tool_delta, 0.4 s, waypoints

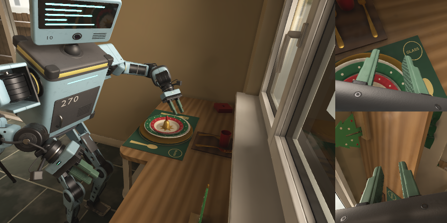R -217 483 485, 71 70 2, -70 71 -2, 26. L 85 487 993, 44 73 -52, -76 0 -65, 38. Base. Camera 670, 2 44 90, 100 -5 0

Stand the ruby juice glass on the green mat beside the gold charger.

R499499500500500500500 L499499500500500500500 B521464499
